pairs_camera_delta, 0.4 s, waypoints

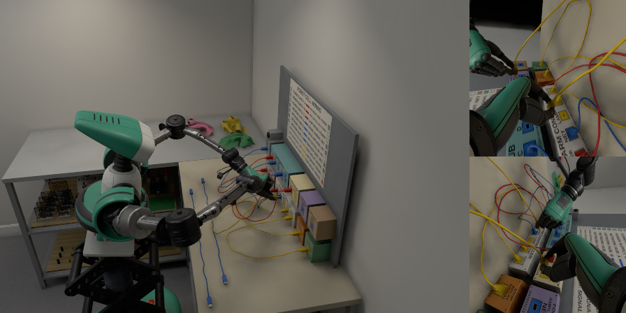R 152 162 1575, 70 55 46, -18 -48 86, 3, tips 16 34 124, 16 58 125, 7 45 63, -10 43 56, -22 42 51. L 126 162 1734, 70 55 45, -19 -47 86, 3, tips 15 -34 124, 16 -59 125, 6 -44 64, -10 -43 57, -22 -41 52. Base. Camera 1091, -1 -88 -48

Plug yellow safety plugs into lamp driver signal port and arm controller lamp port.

R: position x=+41 y=+8 z=+21 rotation rx=+0.1 ry=+0.1 rz=-0.1 grip=-3 thumb thumb_x=+1 thumb_y=+14 thumb_z=-5 index index_x=+2 index_y=-14 index_z=-6 middle middle_x=+0 middle_y=+0 middle_z=+1 ring ring_x=+0 ring_y=+0 ring_z=+0 little little_x=+1 little_y=+0 little_z=+0 | L: position x=+43 y=+53 z=+29 rotation rx=+0.0 ry=+0.1 rz=-0.2 grip=-3 thumb thumb_x=+1 thumb_y=-12 thumb_z=-3 index index_x=+2 index_y=+13 index_z=-5 middle middle_x=+0 middle_y=-1 middle_z=+0 ring ring_x=+0 ring_y=+0 ring_z=-1 little little_x=+0 little_y=+0 little_z=-1 | base forward=+0 left=+0 turn_left=+0.0
